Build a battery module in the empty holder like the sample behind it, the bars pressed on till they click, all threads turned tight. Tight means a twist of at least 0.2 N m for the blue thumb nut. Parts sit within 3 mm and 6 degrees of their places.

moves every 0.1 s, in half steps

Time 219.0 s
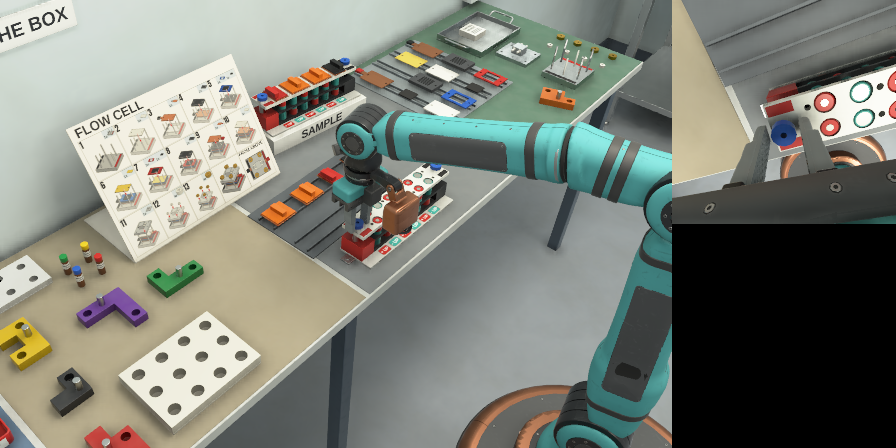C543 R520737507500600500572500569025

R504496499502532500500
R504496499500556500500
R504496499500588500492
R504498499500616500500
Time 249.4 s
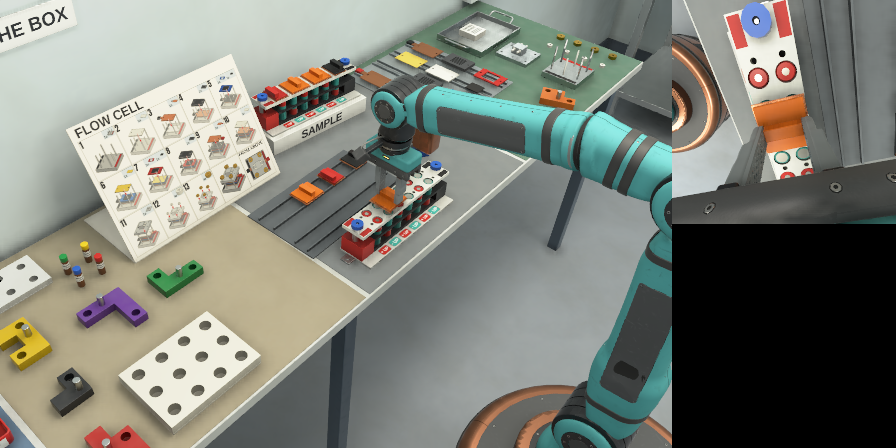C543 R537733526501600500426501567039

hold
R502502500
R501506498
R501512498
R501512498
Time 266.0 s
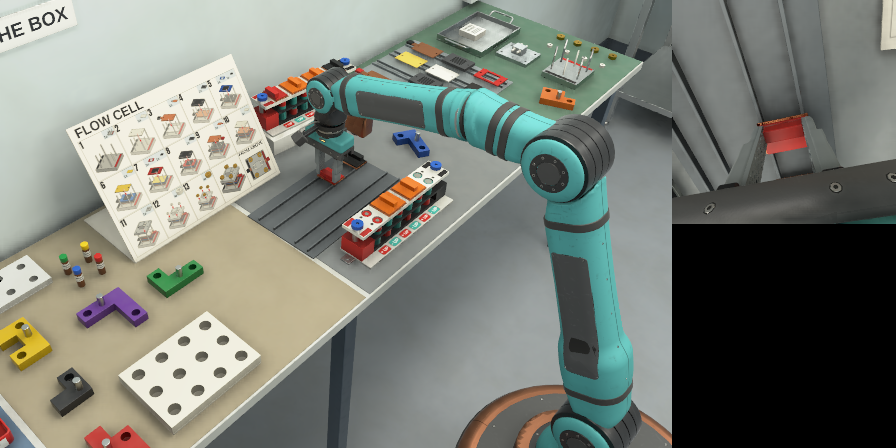C543 R505752566500600500424500565039

R503434495
R505402488
R512386472
R521386450
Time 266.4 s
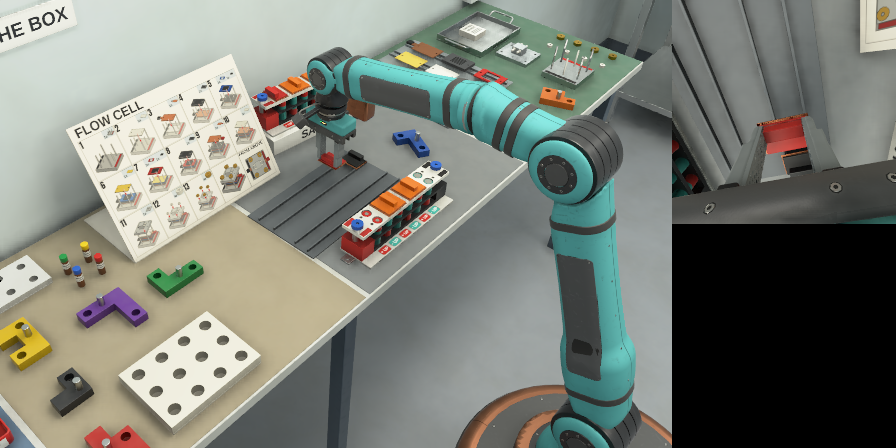C543 R506738564500600500424500565039

R532406422
R541434399500502500500
R547462383
R550482376
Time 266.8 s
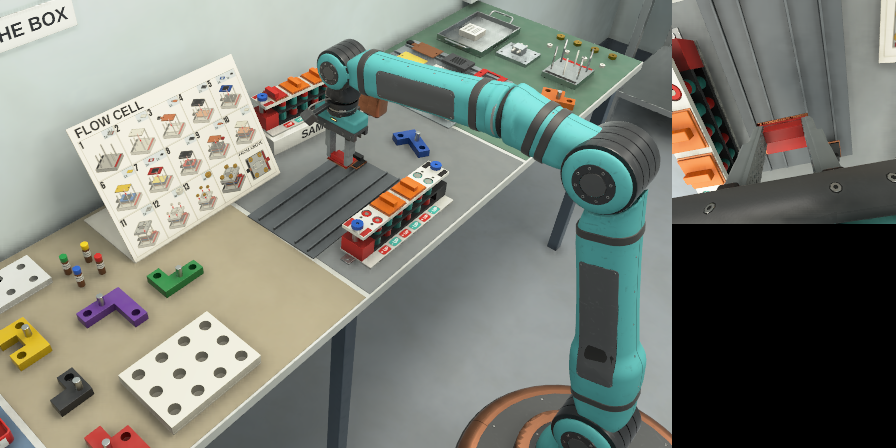C543 R512727548500600501424500565039

R551492372498502500500
R551496372498502500500
R551500372498504500500
R551506374
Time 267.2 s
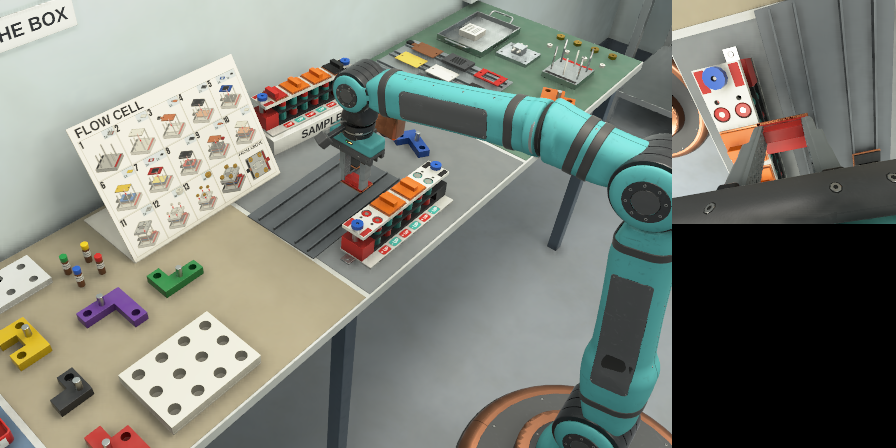C543 R518727530500600500425500566039

R545516388500502500500
R536528413
R524532440
R515528468
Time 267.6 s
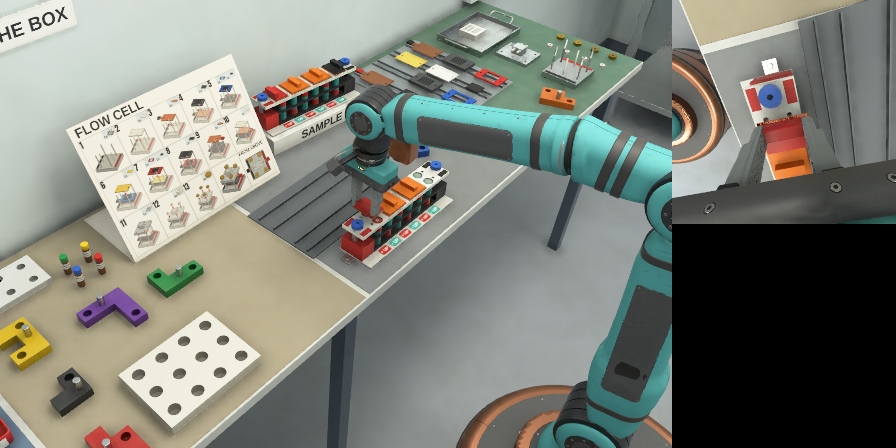C543 R525732513500600500426500567039

R509516485
R505506495
hold
R502498500
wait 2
R502502500
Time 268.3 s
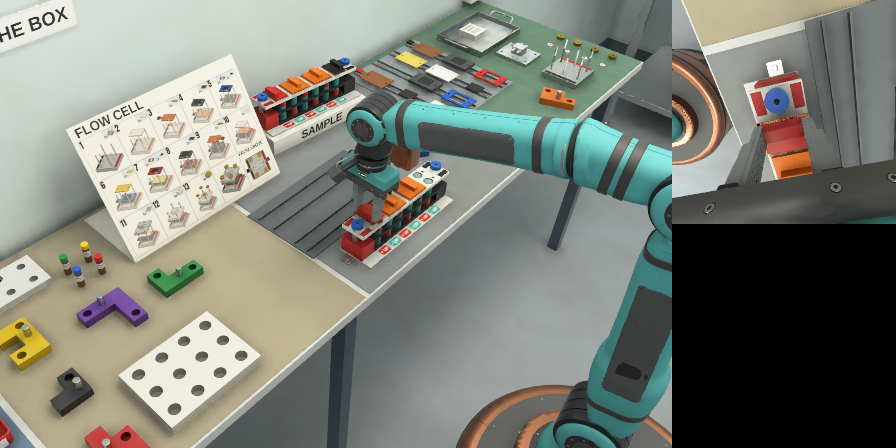C543 R525734512500600500426500567039

R502506500
R502510500
R502510500
R501508498
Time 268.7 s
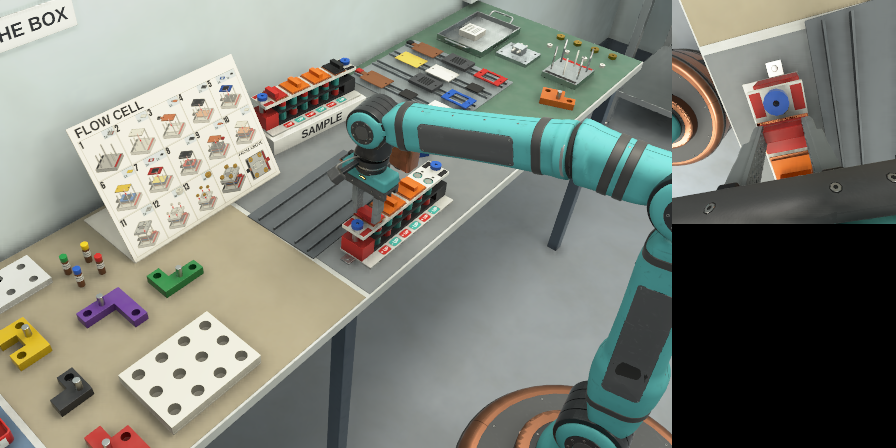C543 R525735512500600500426500567039

R501506498
R501510498
R501514498
R501518498
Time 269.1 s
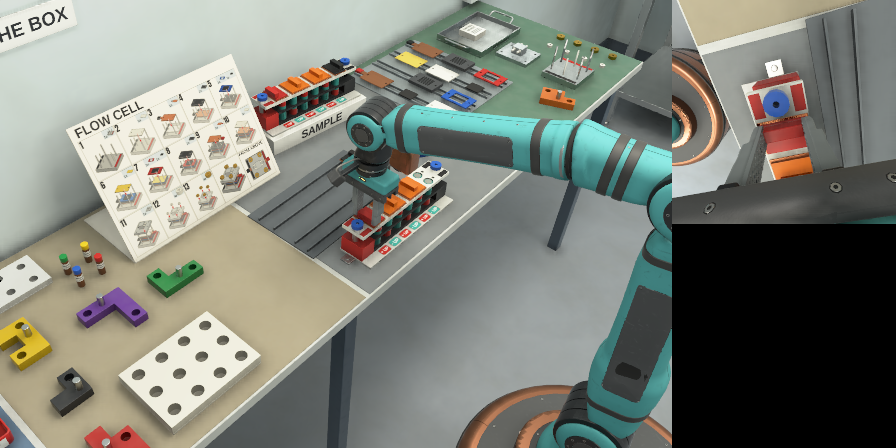C543 R525736512500600500426500567039

R501524498
R501526498
hold
hold
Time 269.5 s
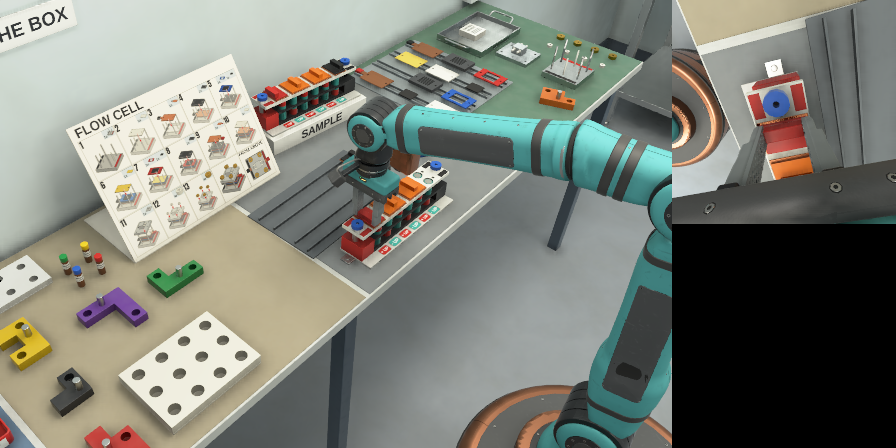C543 R525737512500600501426499567039

hold
R500508498
R500496498
R500494498
hold
hold
hold
R501496498
hold
hold
hold
R502498500
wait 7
R502498500500500500513
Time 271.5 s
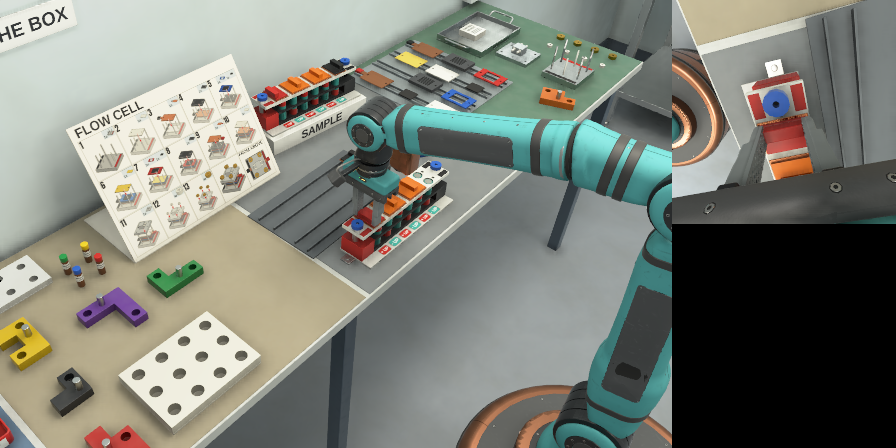C543 R525737512500600500426500567039

hold
hold
hold
R502494500
R501472498
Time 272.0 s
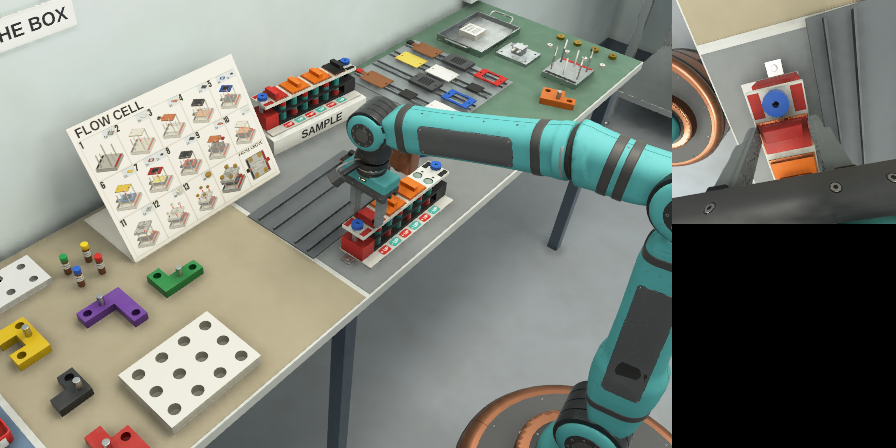C543 R525737512500600500426500567052

R500448502
R499440537
R497448581
R495470623
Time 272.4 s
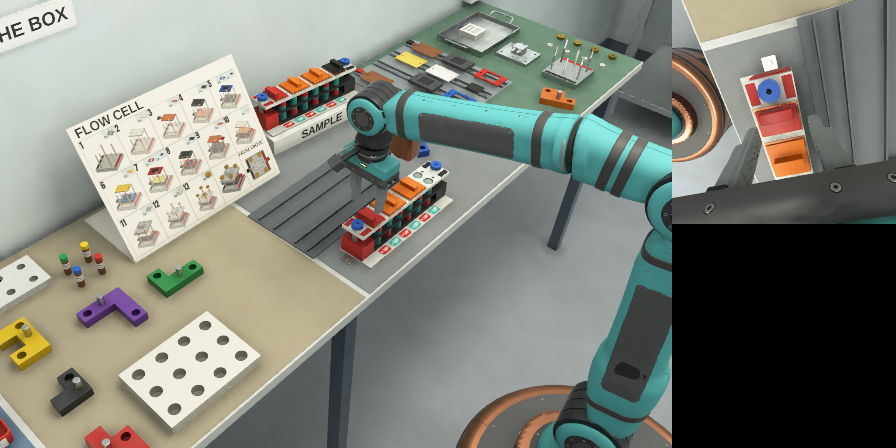C543 R525729517500600500426500567052

R494484642500498500500
R496492649
R496496649500498500500
R496498651500498500500
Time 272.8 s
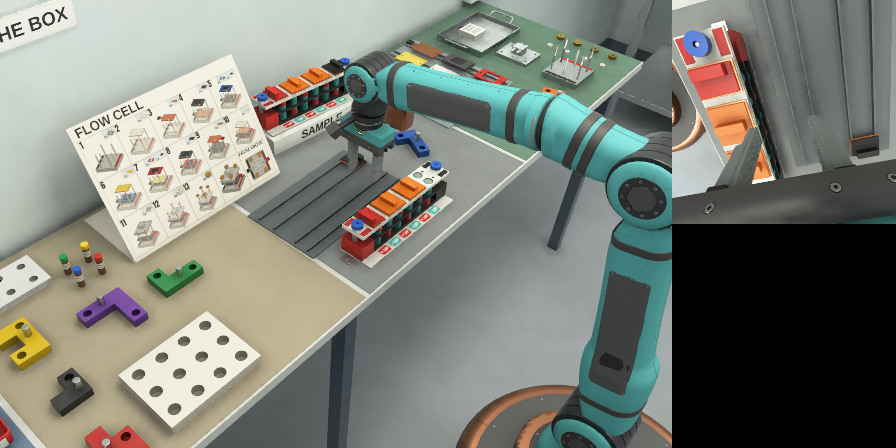C543 R524727537500600500425500566052

R496498651
R496500651502498500500
R496502651502498500500
R495514647
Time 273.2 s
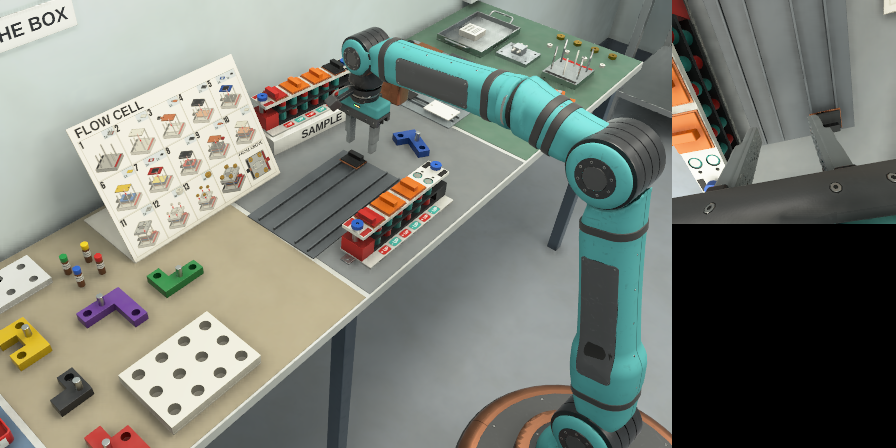C543 R523727565500600499424501565052

R496530641
R497552606
R500566566
R501560529
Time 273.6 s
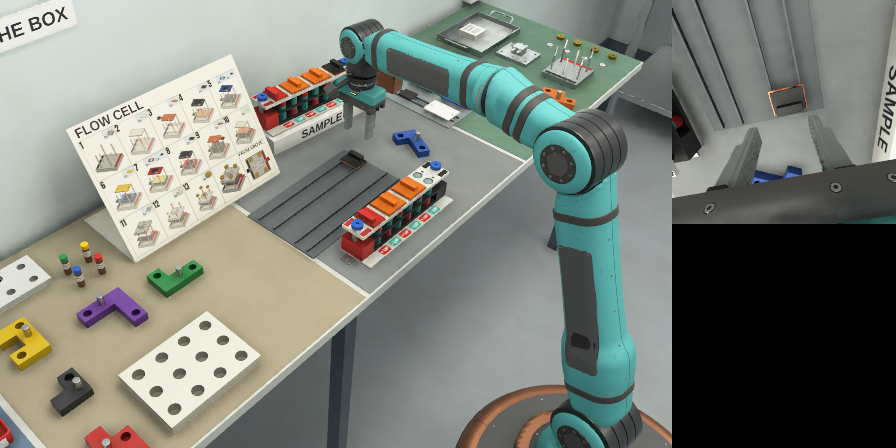C543 R522734585501600499424501565052

R502542510502498501500
R500520502
hold
R501500498500500500500
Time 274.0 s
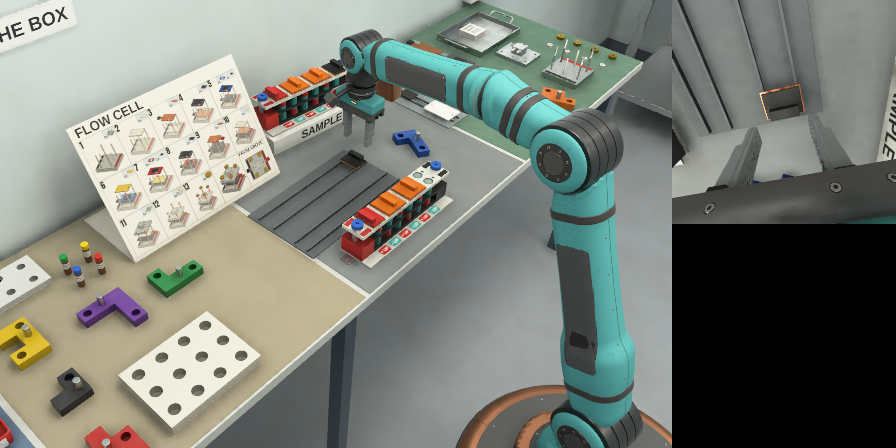C543 R522740586500600500424500565052

hold
hold
hold
R500526500
R500552500
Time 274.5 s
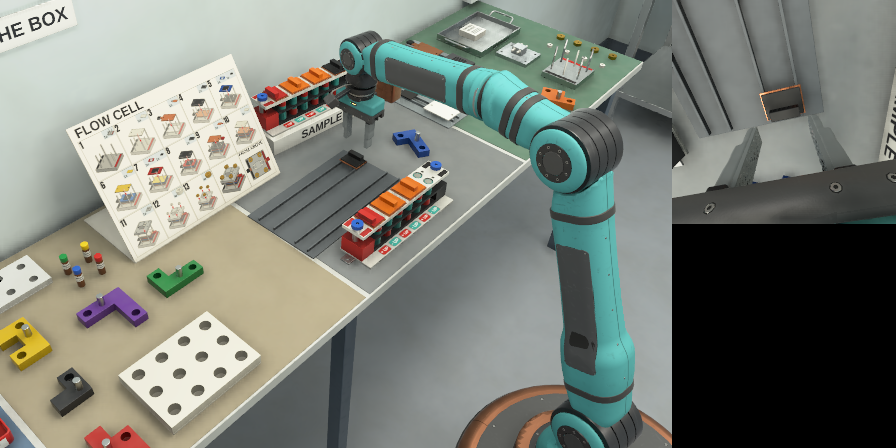C543 R522742586500600500424500565052

R500570500
R502566500
R502544500
R502522500
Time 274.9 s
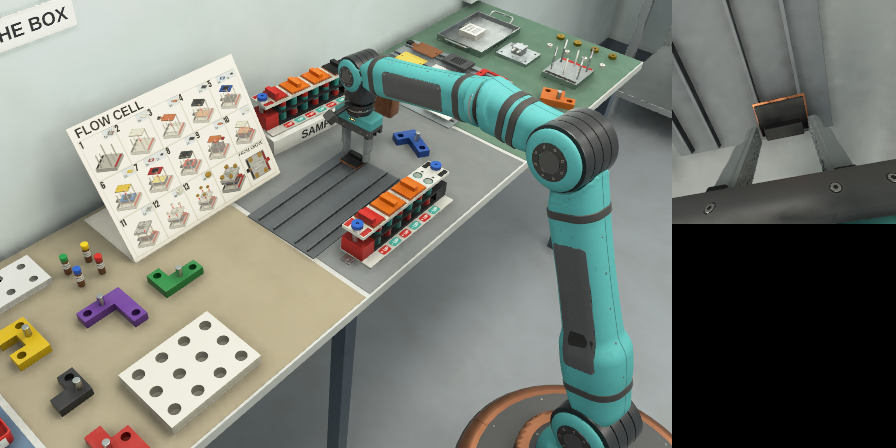C543 R522752586500600500424500565052

hold
hold
hold
R502498500500500500477
hold
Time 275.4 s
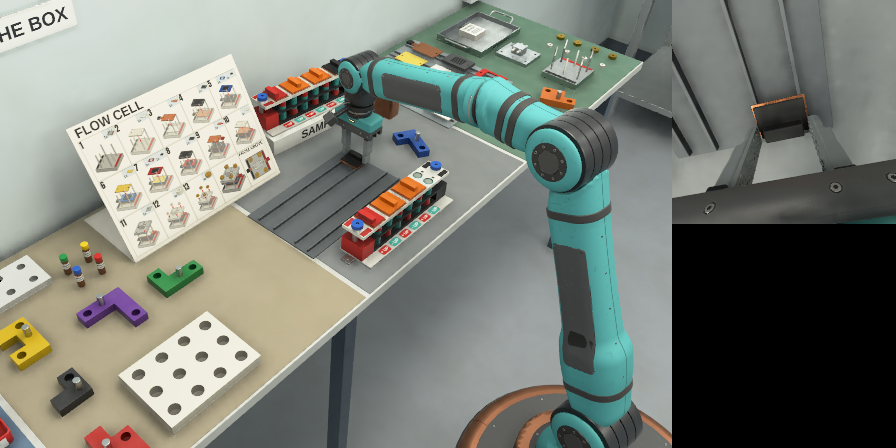C543 R522753586500600500424500565048

hold
hold
R501494498
R501476498
R503450497
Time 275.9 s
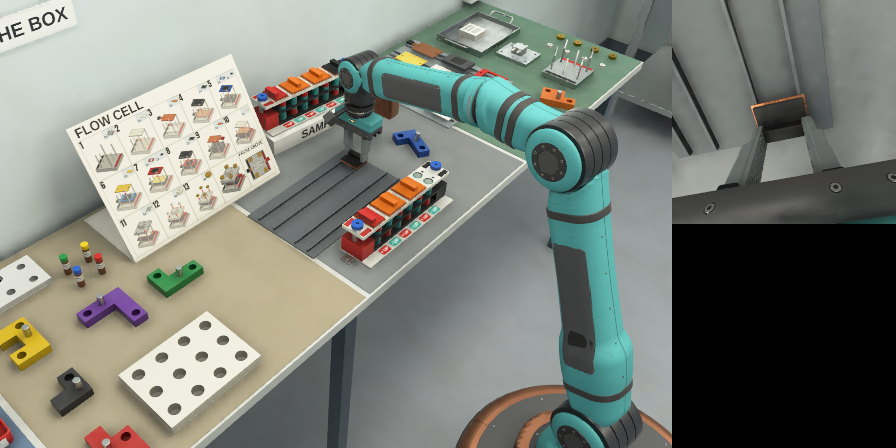C543 R522753586500600500424500565039

R507414494
R517388486
R537380468
R560390450
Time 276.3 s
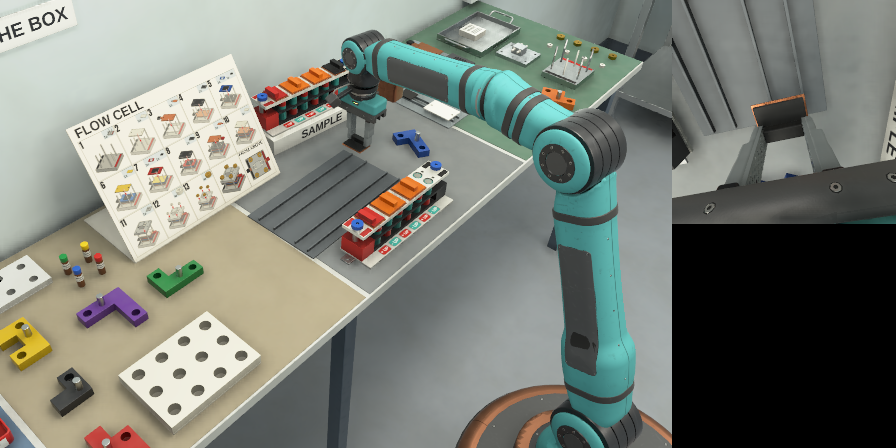C543 R523740585500600500424500565039

R584422430500502500500
R599452416
R609478407500504500500
R612490404
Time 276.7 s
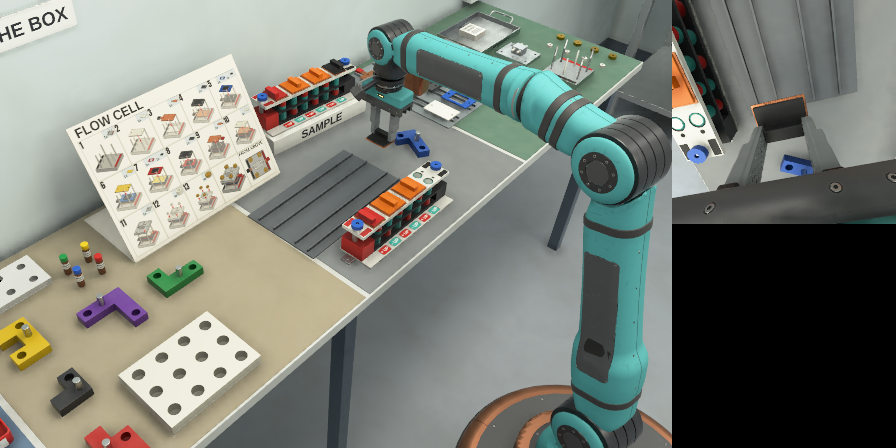C543 R536727574500600500424500565039

R612500404
R609508409500502500500
R594522421
R573532439
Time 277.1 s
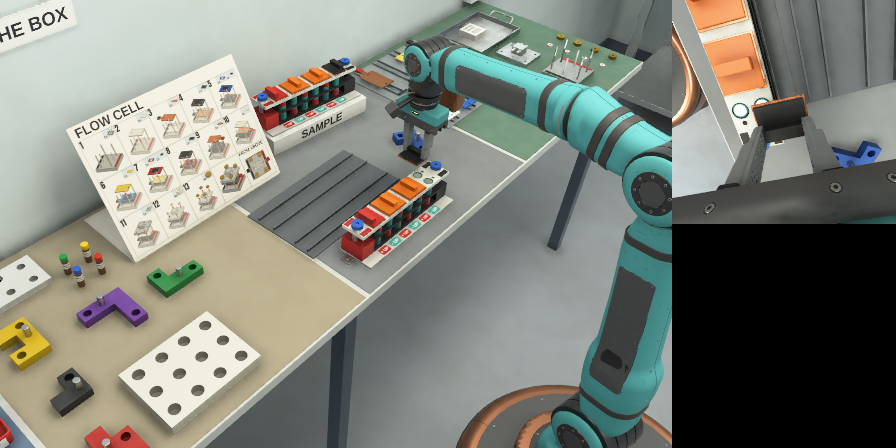C543 R554728559500600500425499566039

R546532462
R524524480
R508514492
hold
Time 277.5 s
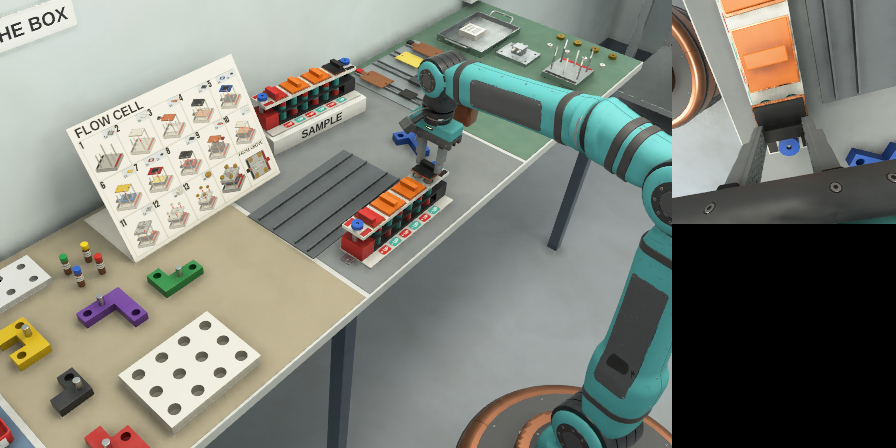C543 R561733552500600500425500567039

hold
hold
hold
R501502498
R501506498
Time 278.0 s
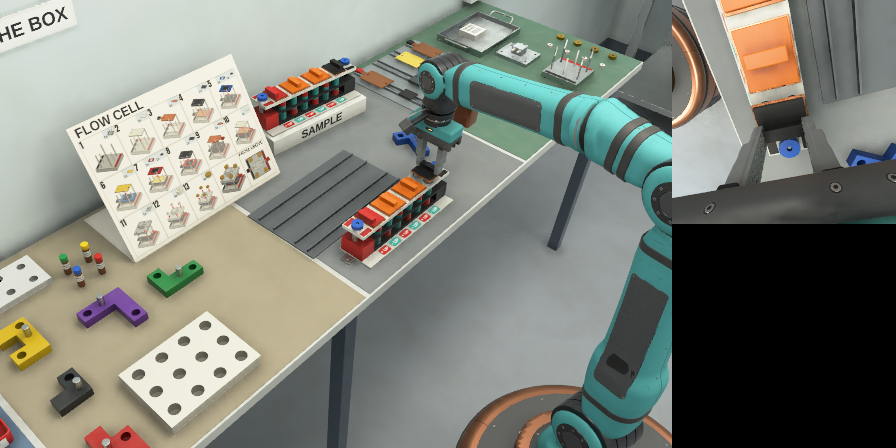C543 R561734552500600500425500567039

R501510498
R501510498
R501508498
R501506498
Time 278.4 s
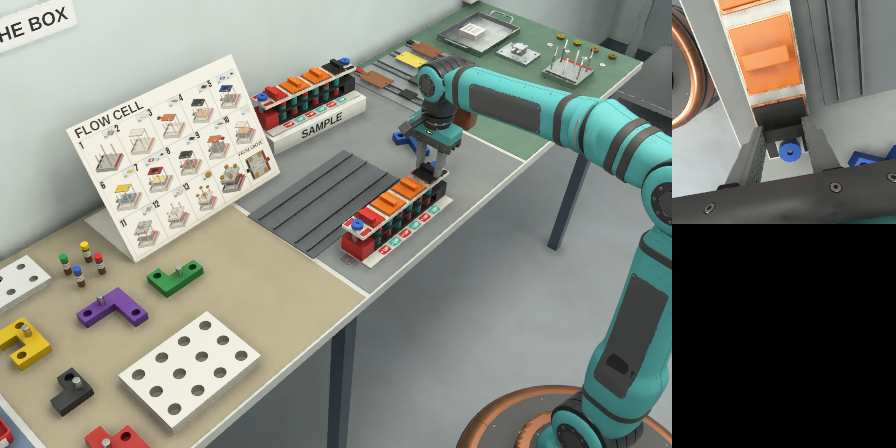C543 R561736552500600501425500567039

R501510498
R501514498
R501518498
R501524498
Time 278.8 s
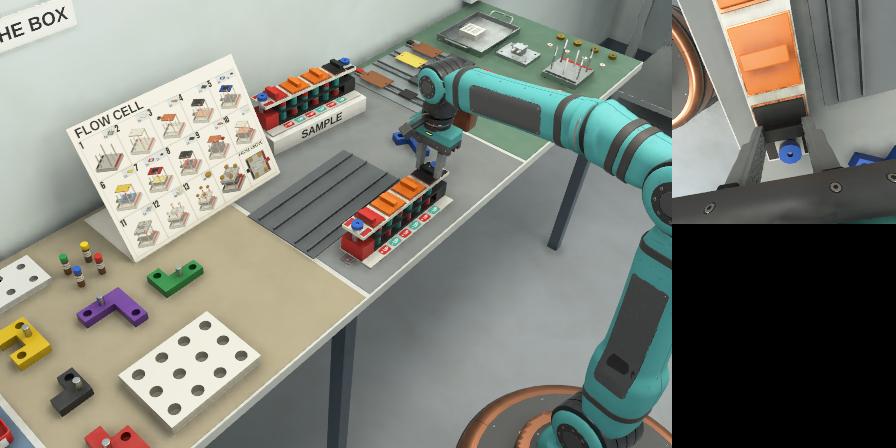C543 R561736552499600501425499567039

hold
hold
hold
R501508496
R501494496
R501492496
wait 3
R501496498500500500500
hold
hold
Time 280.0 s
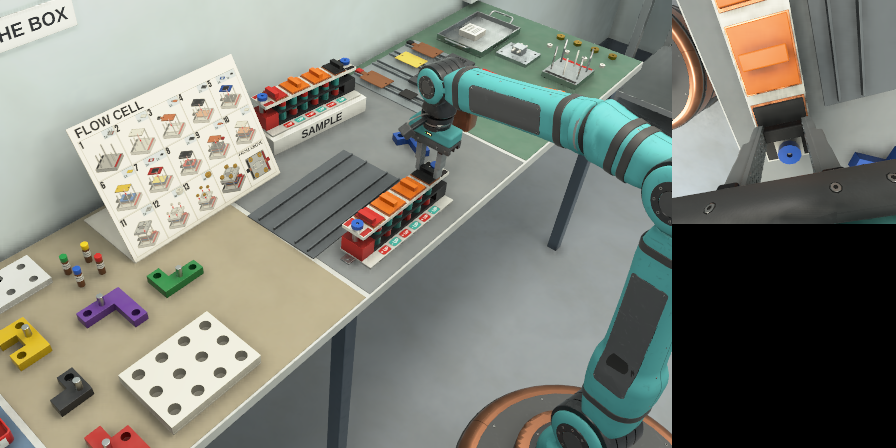C543 R561737552500600501425499567039

hold
R501498498
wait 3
R501498498500500500540
R501498498500500500540
R501498498500500500540
R500498500500500500540
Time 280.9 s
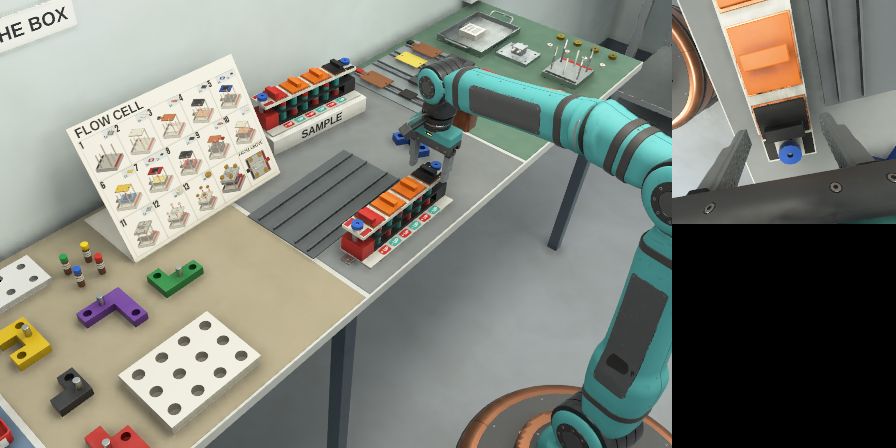C543 R562737552500600501426499567079

R500498500500500500531
hold
R501494498
R501478498
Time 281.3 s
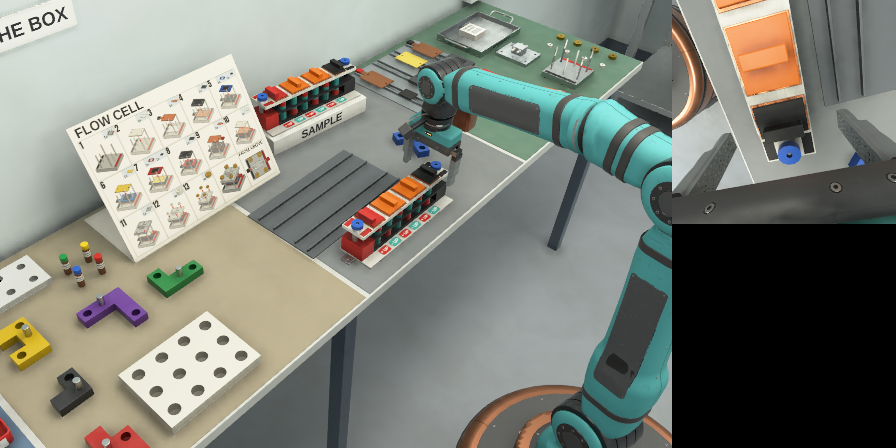C543 R561737552500600501426499567110

R501458496
R501426496
R504402491
R514384480
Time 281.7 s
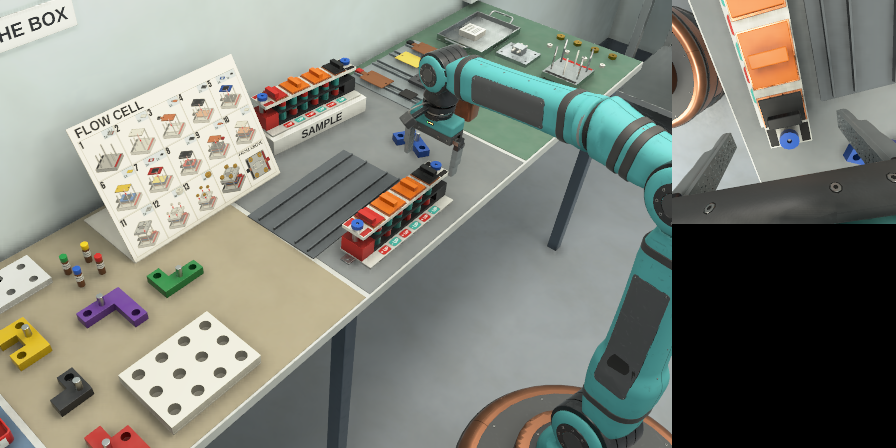C543 R561727552500600501426499567110

R523378468
R534380453
R538390445498500499500
R537408448
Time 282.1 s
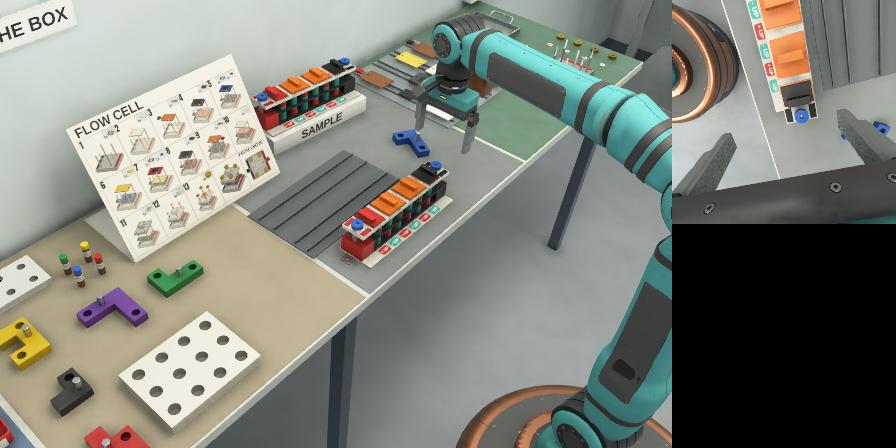C543 R566708546500600501426499567110

R531428457
R520452470
R512472483
R506486490
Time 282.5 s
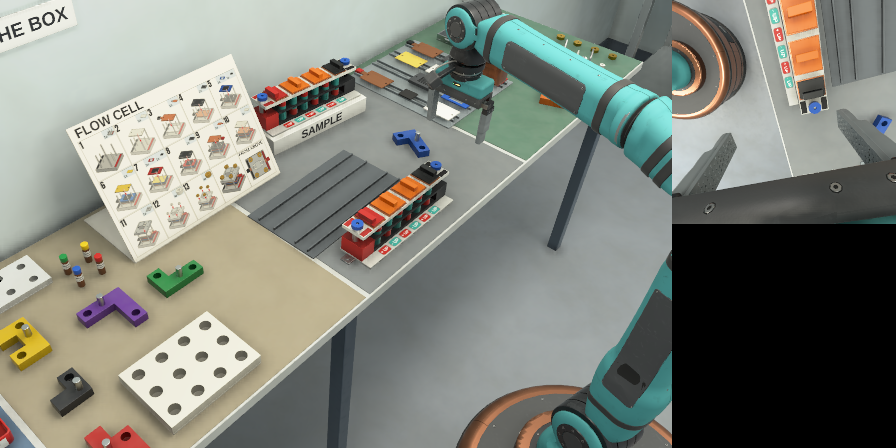C543 R569699540500600500426500567110

hold
hold
hold
hold
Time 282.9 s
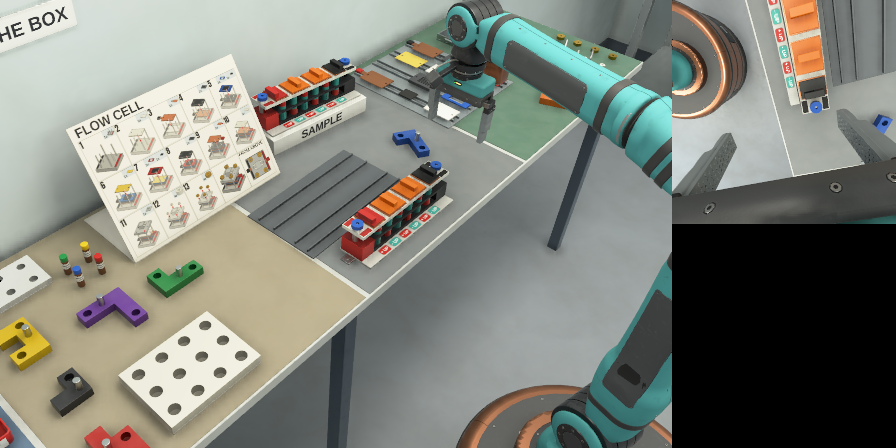C543 R570698540500600500426500567110

hold
hold
hold
hold
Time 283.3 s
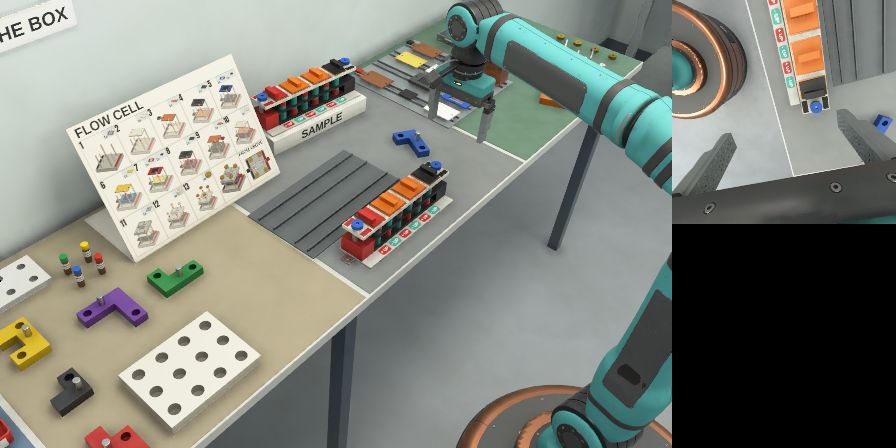C543 R570698540500600500426501567110

hold
hold
hold
hold
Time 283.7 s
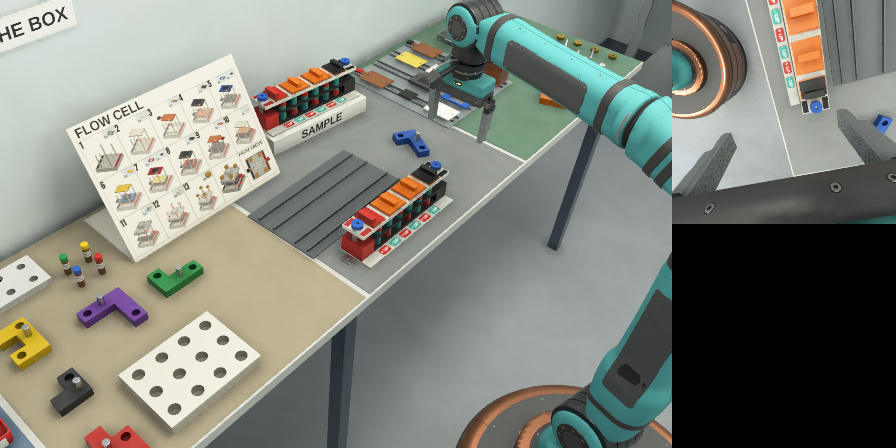C543 R570698540500600500426501567110

done
